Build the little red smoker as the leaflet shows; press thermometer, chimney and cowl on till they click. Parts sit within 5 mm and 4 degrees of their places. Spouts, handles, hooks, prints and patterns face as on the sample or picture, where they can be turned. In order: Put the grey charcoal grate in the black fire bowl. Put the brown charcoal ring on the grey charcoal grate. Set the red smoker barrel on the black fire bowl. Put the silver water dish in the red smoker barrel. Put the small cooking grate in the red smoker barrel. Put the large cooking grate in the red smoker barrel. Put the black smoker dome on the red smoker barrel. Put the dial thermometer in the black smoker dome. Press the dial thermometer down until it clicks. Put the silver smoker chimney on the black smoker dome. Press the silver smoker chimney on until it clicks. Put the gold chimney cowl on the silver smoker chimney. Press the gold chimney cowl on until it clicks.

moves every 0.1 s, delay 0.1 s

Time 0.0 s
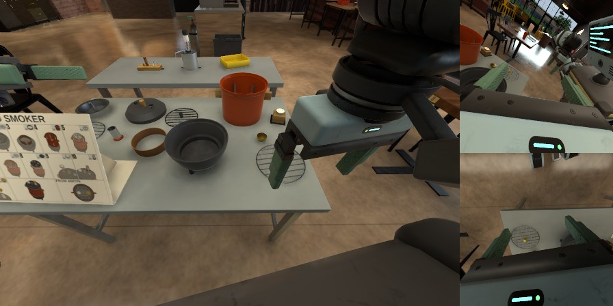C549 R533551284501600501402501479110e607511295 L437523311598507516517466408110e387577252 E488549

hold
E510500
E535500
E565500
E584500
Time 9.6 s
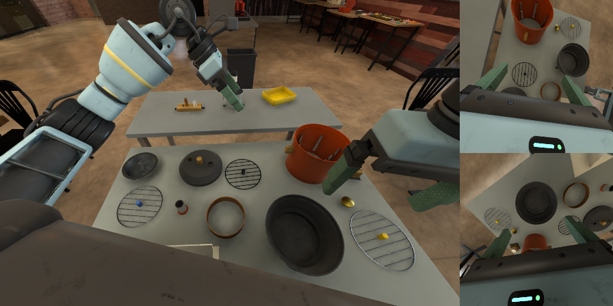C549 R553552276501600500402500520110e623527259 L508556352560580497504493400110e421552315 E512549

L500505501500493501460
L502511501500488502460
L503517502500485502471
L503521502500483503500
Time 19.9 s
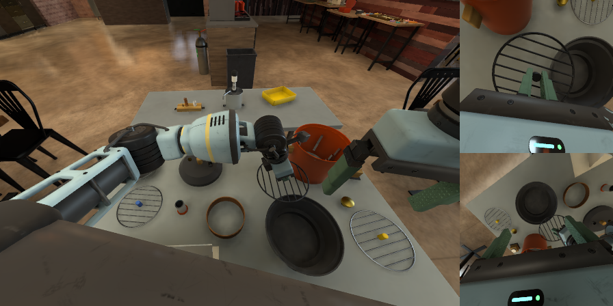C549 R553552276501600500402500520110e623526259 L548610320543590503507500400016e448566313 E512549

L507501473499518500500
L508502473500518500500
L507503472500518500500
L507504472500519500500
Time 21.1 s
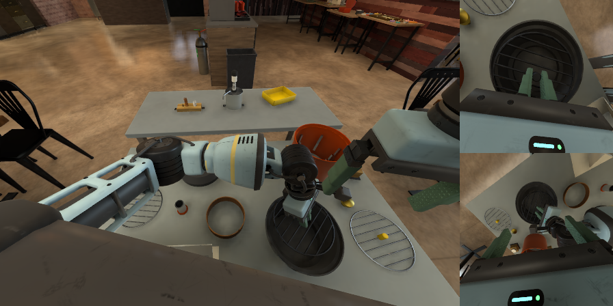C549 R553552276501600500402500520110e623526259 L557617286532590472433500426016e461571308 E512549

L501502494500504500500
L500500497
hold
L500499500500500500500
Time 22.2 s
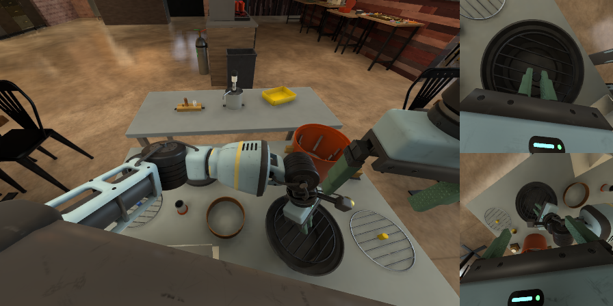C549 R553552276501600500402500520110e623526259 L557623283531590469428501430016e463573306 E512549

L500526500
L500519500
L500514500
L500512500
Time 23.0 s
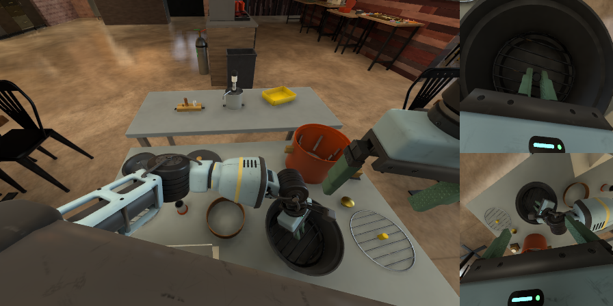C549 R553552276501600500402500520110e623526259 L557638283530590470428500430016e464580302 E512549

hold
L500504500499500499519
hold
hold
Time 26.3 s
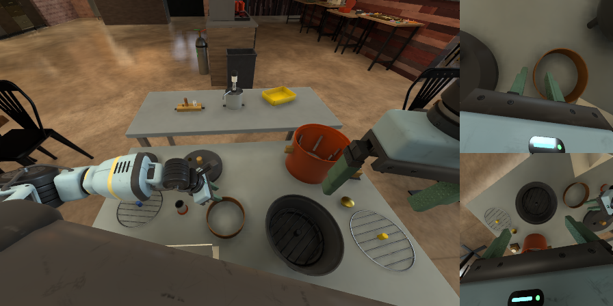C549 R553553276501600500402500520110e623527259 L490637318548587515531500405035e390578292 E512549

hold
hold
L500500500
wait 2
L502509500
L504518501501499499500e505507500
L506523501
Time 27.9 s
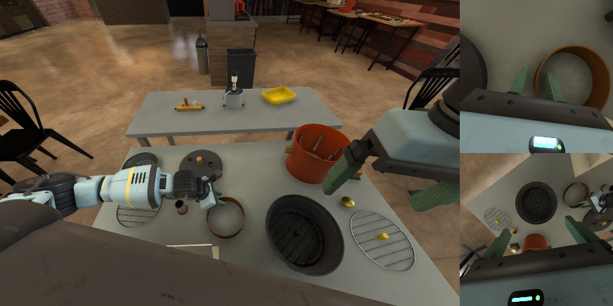C549 R553552276501600500402500520110e623526259 L493651319548586516531500405035e394585291 E512549

hold
hold
L500500500500500500464
hold
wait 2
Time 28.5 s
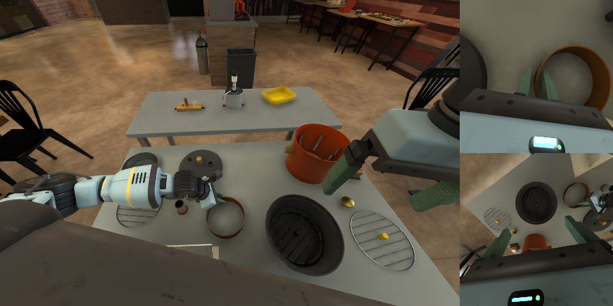C549 R553552276501600500402500520110e623526259 L493651319548586516531500405014e395585291 E512549

hold
hold
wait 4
L500495500
L501485499
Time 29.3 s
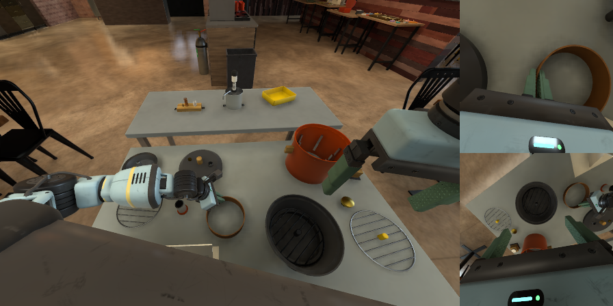C549 R553552276501600500402500520110e623526259 L493651319548586516531501405005e395585291 E512549

L503472499
L505462498499499500500
L509454498e501483511
L512449497499499500500e505482514
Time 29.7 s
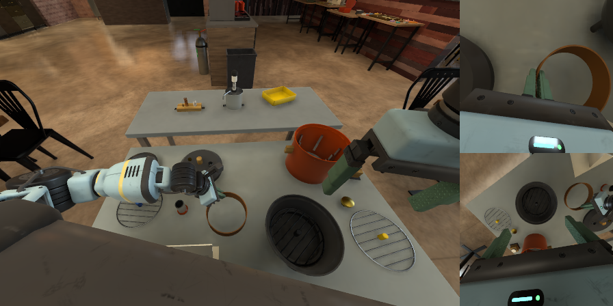C549 R553552276501600500402500520110e623526259 L495638319548586517532500405005e394582293 E512549

L517448496499499499500e511484516
L521450493499498499500e516486518
L529455491
L537463489500499500500
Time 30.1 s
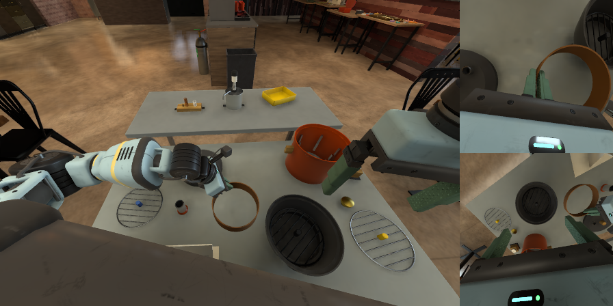C549 R553553276501600500402501520110e623527259 L503617317548586518534500406005e398575300 E512549

L544476486500499500500
L549491485499498500500
L551504484
L550513484e552510504
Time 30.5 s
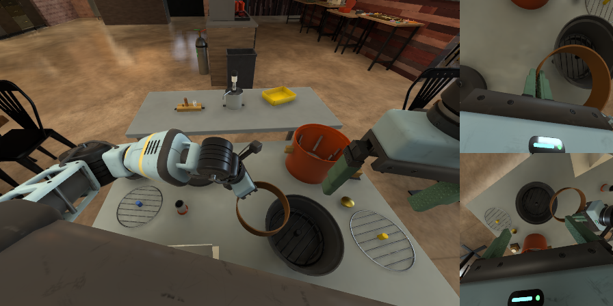C549 R553552276501600500402501520110e623527259 L522609311547587518537500407005e418575308 E512549

L548518484500499499500e549511500
L546518485500498499500e547512495
L540515487e541510493
L532509490
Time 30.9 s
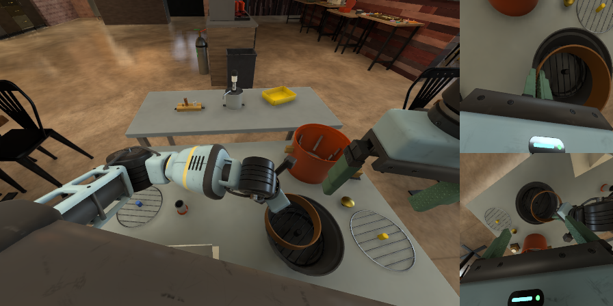C549 R553552276501600500402501520110e623527259 L543616304546586520538500408005e440580308 E512549

L521506493499500500500
L512502496
L506500498
hold
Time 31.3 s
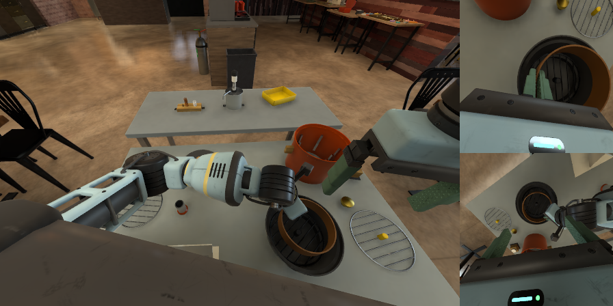C549 R553552276501600500402500520110e623526259 L551618301546587519539500408005e450581306 E512549

hold
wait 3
L500509499500499499500
L500518498500499498500
L500525498
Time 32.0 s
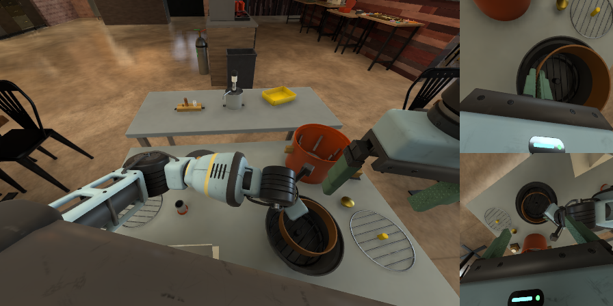C549 R553552276501600500402500520110e623527259 L551620301546586520539500408005e451582305 E512549

L500526500
L499522500
L499516499
L500512500
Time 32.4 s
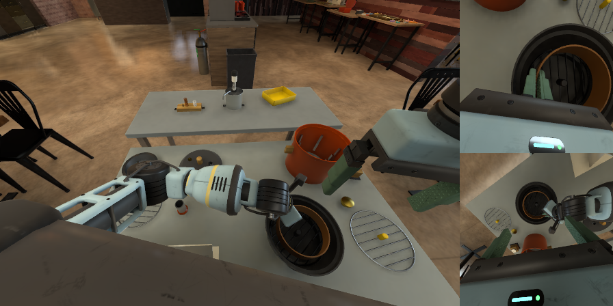C549 R553552276501600500402500520110e623527259 L551630301547586520539500408005e449587302 E512549

L500511499
L500508500
L500505500
L500502500
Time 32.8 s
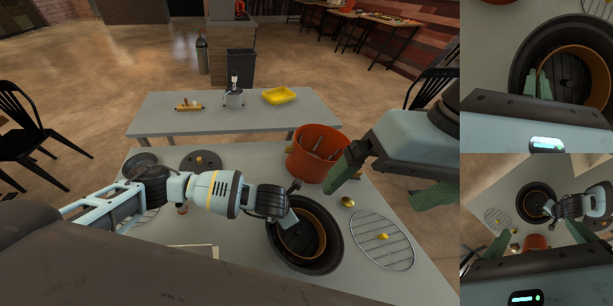C549 R553552276501600500402500520110e623527259 L551635301547586520539500408005e449589301 E512549

hold
hold
L500502500501500500517
hold
hold
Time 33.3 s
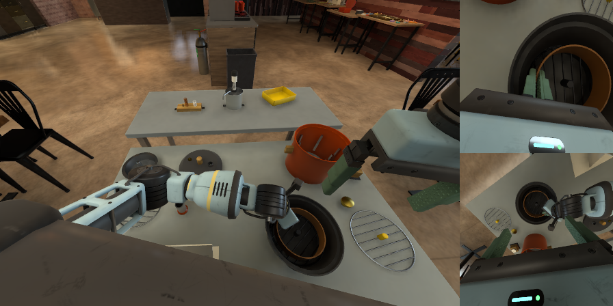C549 R553552276501600500402500520110e623527260 L551636301547586520539500408005e449589301 E512549

hold
hold
hold
L500495501
L499485501
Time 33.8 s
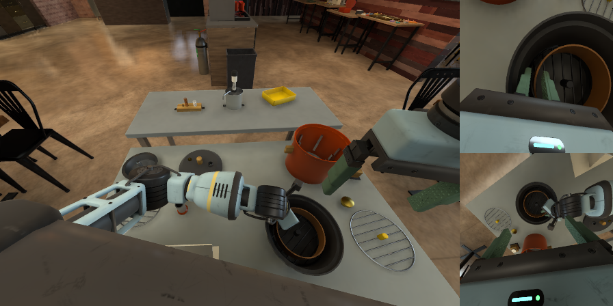C549 R553552276501600500402500520110e623527260 L551636301547586521539501408022e449590301 E512549

L499473501
L499464501e501482511
L493465504500498500500
L483472510500495500500
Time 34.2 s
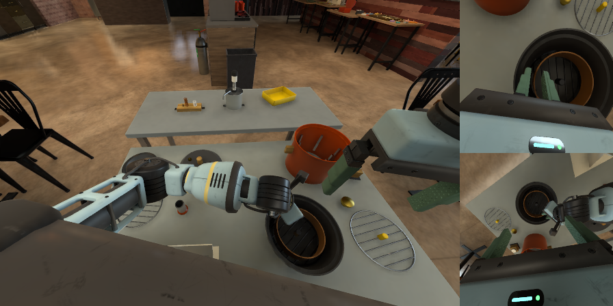C549 R553552276501600500402500520110e623527260 L551623301547585521539501408022e449585304 E512549

L472479516500492499500
L463481522500490499500
L459482525500489499500
L458482525500488499500
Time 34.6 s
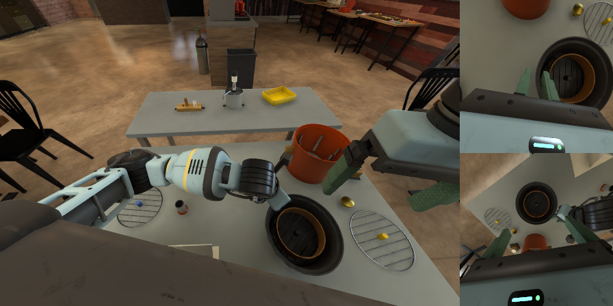C549 R553553276500600500402500520110e623527259 L538614309545585527551500414022e440581307 E512549

L458482525501488499500
L457481525501487499500e464487502
L457480525501487499500
L457480525500487500500
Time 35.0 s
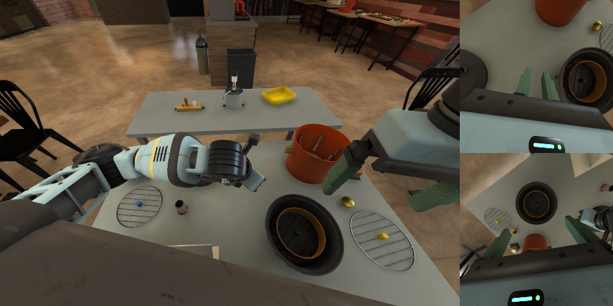C549 R553552276500600500402500520110e623526259 L519606320541584536566500425022e423577308 E512549

L458479525501486500500
L458479525501485499500
L460480524501485499500
L464483521501486500500
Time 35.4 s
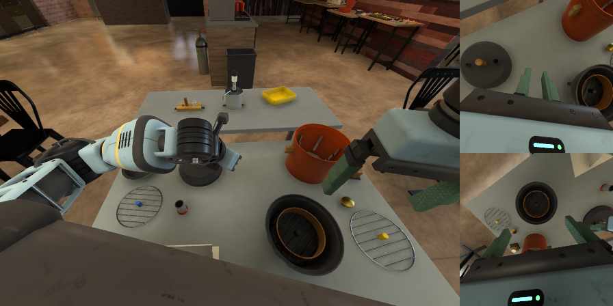C549 R553552276500600500402500520110e623526259 L501596331534583545581499441022e409572306 E512549

L472488516501488500500
L481493511501491500500e488492497
L489497507501494500500
hold
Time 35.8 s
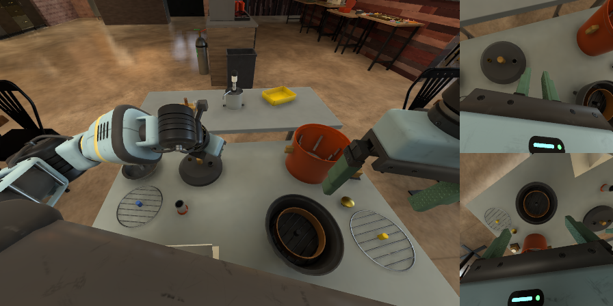C549 R553552276501600500402500520110e623527260 L490592337526582551589500454022e401568305 E512549

hold
L500500500
hold
B498502500
B491508500
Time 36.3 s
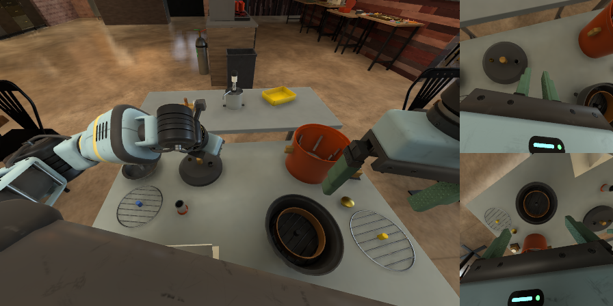C549 R553553276501600500402500520110e623527259 L489592337526582551590500455022e401567304 E512549

B483516501
B475524501
B469529502
B467530502
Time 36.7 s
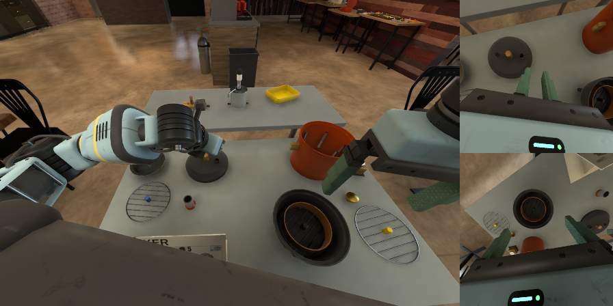C549 R553553276500600500402500520110e625527261 L489592337525582551590500456022e402567305 E512549

B470528501
B475524501
B482517501
B491508500
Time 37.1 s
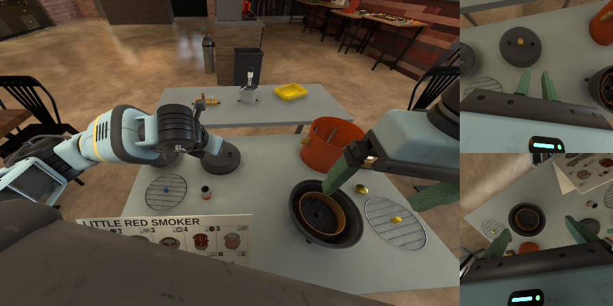C549 R553552276501600501402501520110e625527261 L489592337526582551589500455022e402568306 E512549

hold
hold
hold
hold
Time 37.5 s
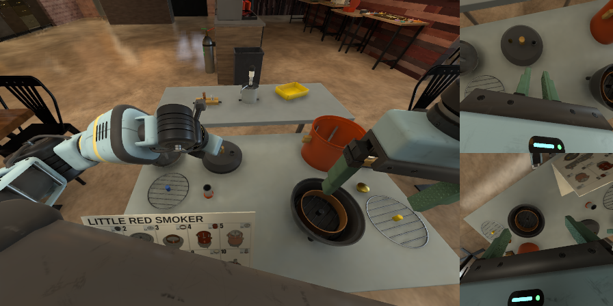C549 R553553276500600500402500520110e623526259 L489592337526582551590500455022e400567304 E512549

hold
hold
hold
R502501503501498503460e508499491
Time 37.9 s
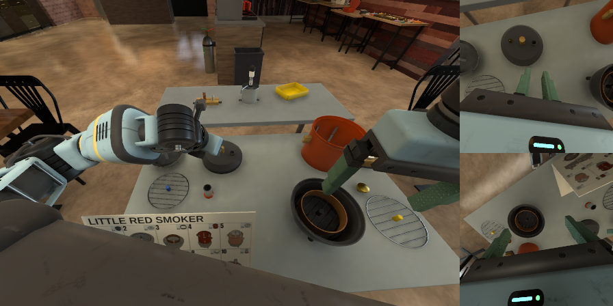C549 R553553276501600500402500520110e623527259 L489592337526582551590500455022e401568304 E512549

R504501506502496507460e513499483
R507501510503494511460e517508479
R510502513504493514463
R511501515506492515500
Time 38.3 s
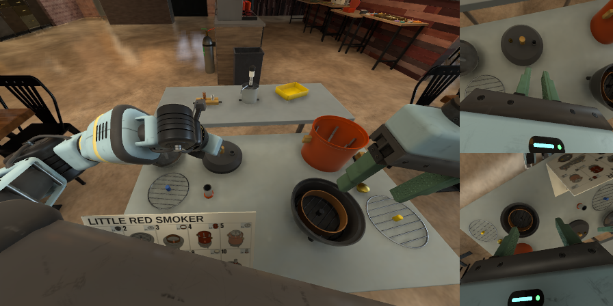C549 R555553279488599503402488513067e628527254 L489592337526582551589500455022e401567304 E512549

R512502516508491515500
R513502516509491514500
R513502517510491514500
R514503518511491513500
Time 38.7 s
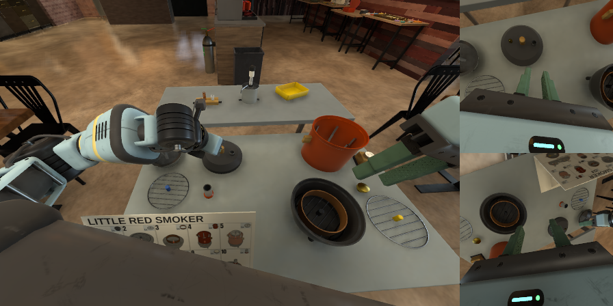C549 R561553286466593511406466498052e636536242 L489592337526582551589500455022e401567304 E512549

R515503518512491511500
R515503519514491510500
R516504520515491509500
R517505519516492507500
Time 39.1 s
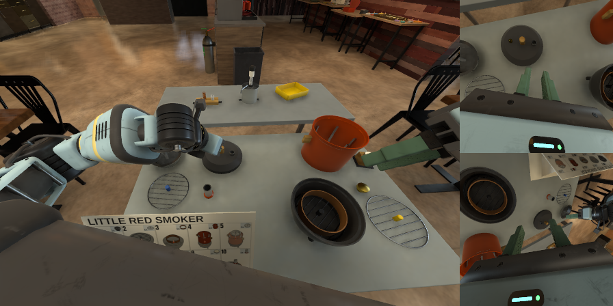C549 R567555294448583522415453477052e640543230 L489592337526582551589500455022e401567304 E512549

R518505520516492506500
R519505520517492504500
R519506521518493502500
R519506521518494500500
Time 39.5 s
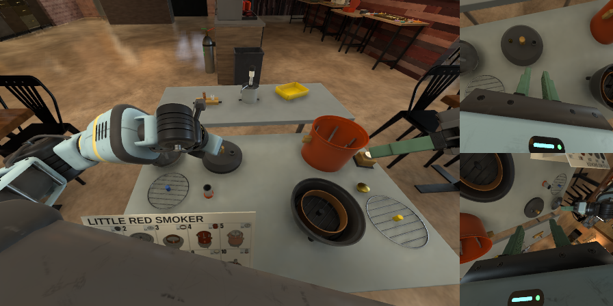C549 R575557303438571534423454456052e642547221 L489592337526582551590500455022e401567304 E512549

R520506521518494498500
R520507520518494497500
R520508520518495495500
R520509520518495493500
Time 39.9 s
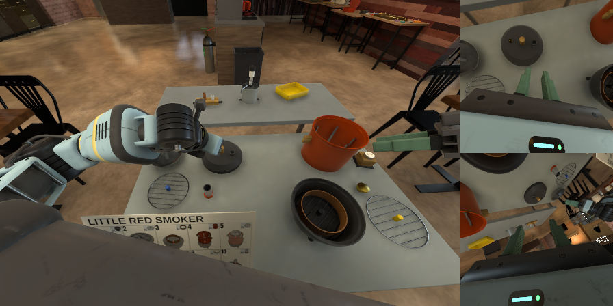C549 R584560312436562546427471439052e643549217 L489592337526582551590500455022e401567304 E512549

R520509520517495492500
R520510520516496490500
R520510519516496489500
R520510518515496488500
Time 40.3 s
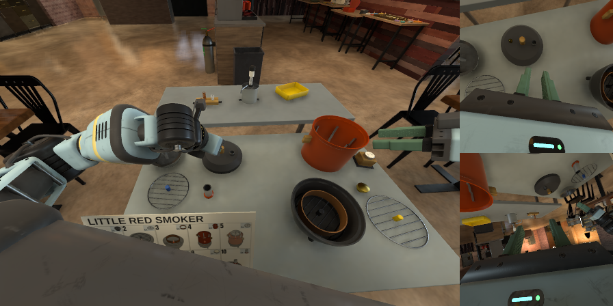C549 R592564321441557557429497429052e642551216 L489592337526582551590500455022e401567304 E512549

R520510518513497487500
R519511518512497485500
R518511517512496484500
R518512516510496484500
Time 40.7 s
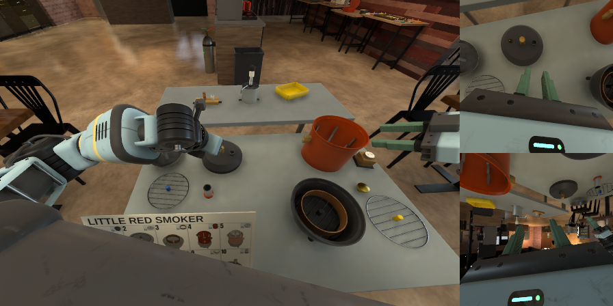C549 R601568329449556565436525428052e642554218 L489592337526582551590500455022e401567304 E512549

R518512516509497484500
R518512516508497483500
R518512515507496482500
R516512514506496482500
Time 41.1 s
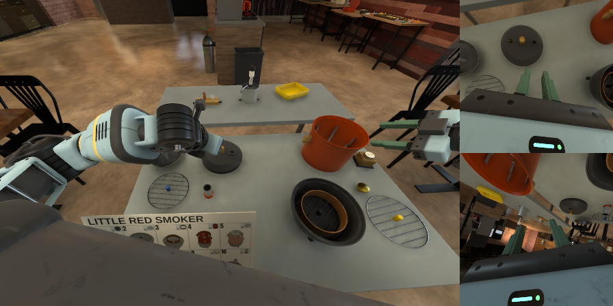C549 R609573336459558570449549429052e641556221 L489592337526582551590500455022e401567304 E512549

R516512513505496482500
R516512513503496482500
R516512512502495482500
R516513512502495481500e497499511
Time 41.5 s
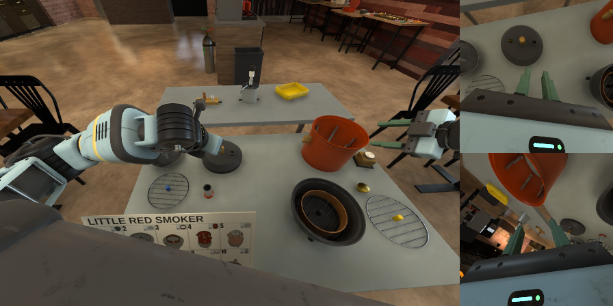C549 R616579341471563572470565430052e640558226 L489592337526582551590500455022e401567304 E512549

R515513511501495481500
R514512511500495482500
R514514510498494482500
R514512510498494482500
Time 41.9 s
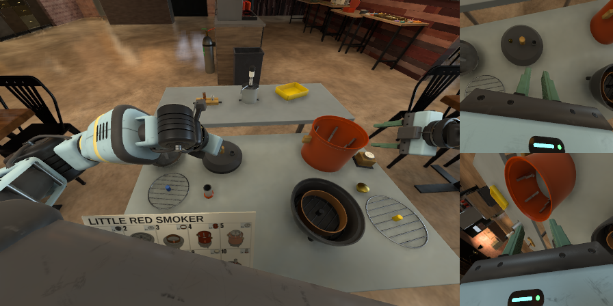C549 R622585347483569570494570429052e638559231 L489592337526582551590500455022e401568304 E512549

R513512509497494482500
R512512509496494482500
R512512508496494482500
R512513508495493483500
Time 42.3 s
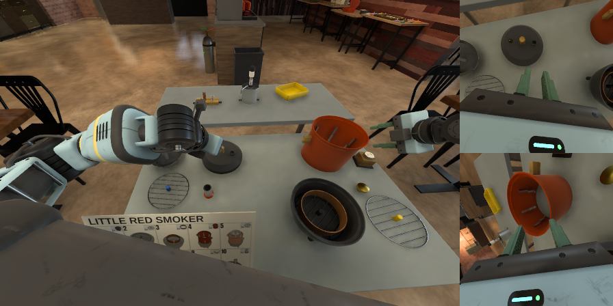C549 R628590351496575566520565426052e636559237 L489592337526582551590500455022e401568304 E512549

R512512507494493483500
R511513507493493483500
R511512507492493484500
R511512506491493484500
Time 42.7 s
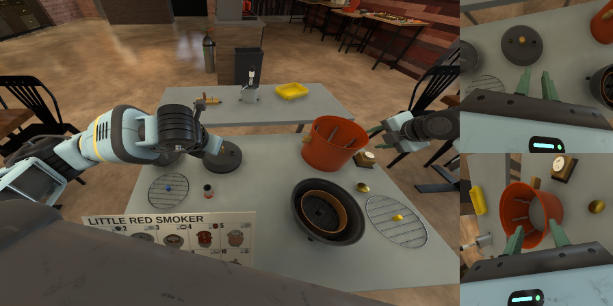C549 R633596354510581558543550424052e633559244 L489592337526582551590500455022e401568304 E512549

R510511505491493485500
R509512504491493486500
R509511504491493487500
R507509503492494489500
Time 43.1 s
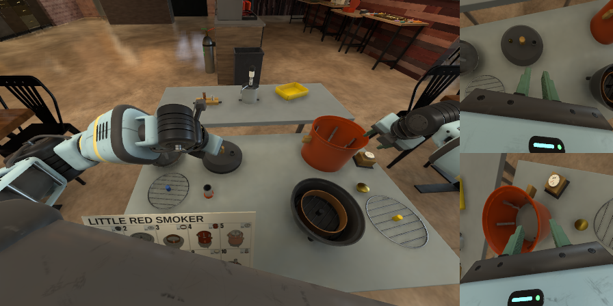C549 R637601356522585549560528425052e629559251 L489592337526582551590500455022e401568304 E512549

R505506503494496492500
R503504502496497495500
hold
R501501500499500499500
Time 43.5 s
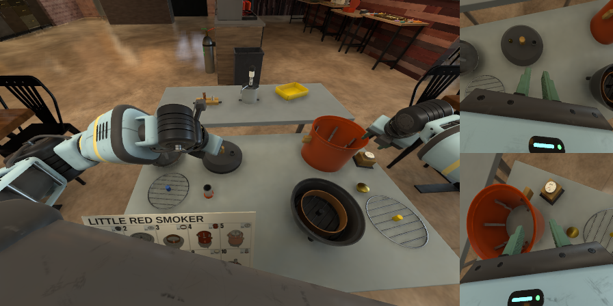C549 R639603357528586543567515427052e626558255 L489592337526582551590500455022e401568304 E512549

hold
hold
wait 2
R502509504
R505518510
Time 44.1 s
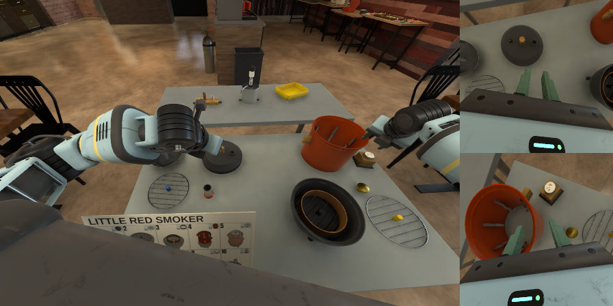C549 R639604357528586543567514427052e626558256 L489592337526582551590500455022e401568304 E512549

R507527514
R508529516501500499500
R507526514
R506521511
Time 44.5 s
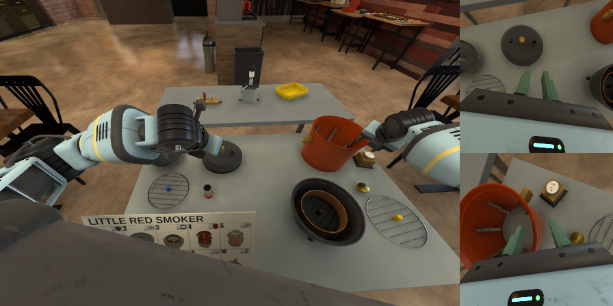C549 R642614362528586543566515427052e620562262 L489592337526582551590500455022e401568304 E512549

R505517509
R505515508
R504510506
R502506503
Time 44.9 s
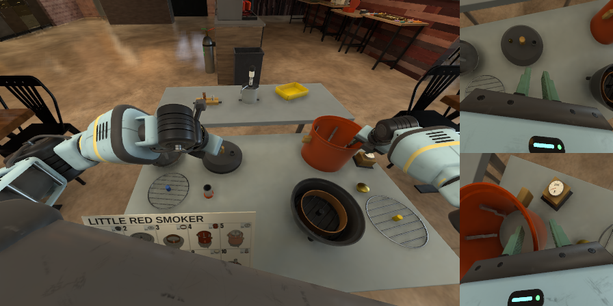C549 R644622367529586543567515427052e613565268 L489592337526582551590500455022e401568304 E512549

hold
R500501501
R500500501
hold
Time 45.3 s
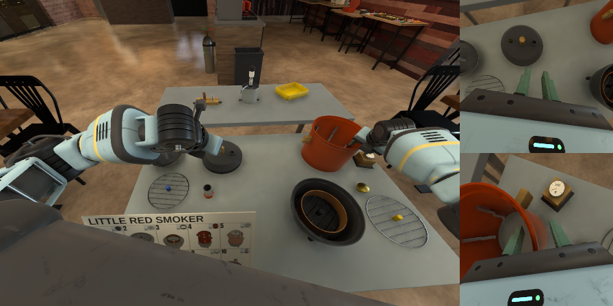C549 R645624368529585543566515427052e610565270 L489592337526582551590500455022e401568304 E512549

hold
hold
R500500500500501500460
R500500500500501500460
R500500500500500500460
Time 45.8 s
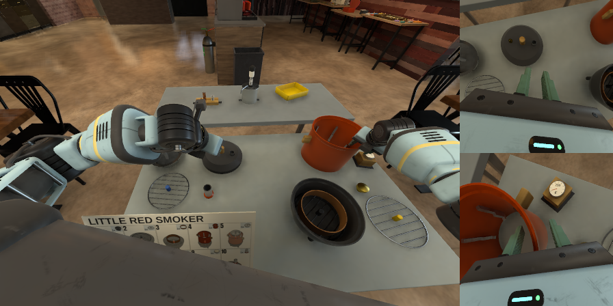C549 R645624368529585543566515426046e610565270 L489592337526582551590500455022e401568304 E512549

R500500500500500500468
hold
hold
hold
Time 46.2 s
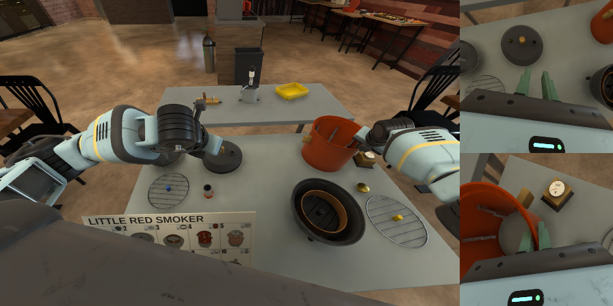C549 R644624368529586543566514426010e610565270 L489592337526582551590500455022e401568304 E512549

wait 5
R500495499501499501500
R499487499
R497473497501497501500e518488488
R493460495502494502500e526483481
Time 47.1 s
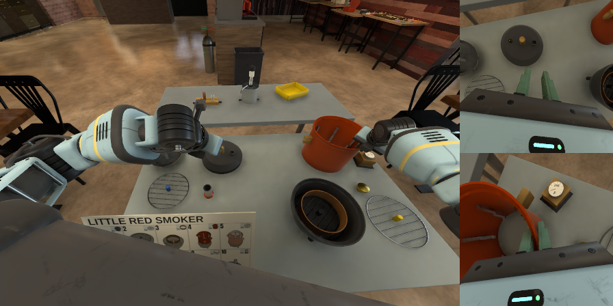C549 R644623367530586542567512427010e611564269 L489592337526582551590500455022e400567304 E512549

R490452488503492503500
R487450483503490503500
R485449480503489503500
R482454476503489503500
